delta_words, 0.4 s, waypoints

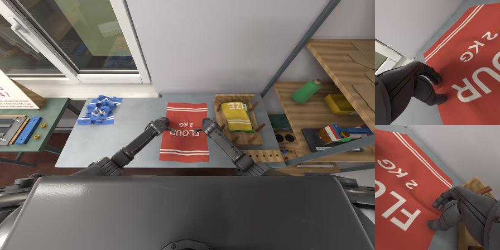R 110 748 379, 0 100 0, 3 0 100, 31, tips 12 15 105, 20 58 106, 5 59 105, -8 34 56, -18 33 50. L -138 748 386, 0 100 0, -4 0 -100, 29, tips 12 -17 105, 20 -59 105, 5 -59 105, -8 -34 55, -18 -33 50. Base. Head 0 62. Camera 761, 0 88 47, 100 0 0

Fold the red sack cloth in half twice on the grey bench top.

R right 1 down 2 tipaway 0 close 17t500509499i500491499m500492500r500500500l501500500 L down 2 tipaway 0 close 15t500492500i500509500m500508501r500500500l500500500 B500500500
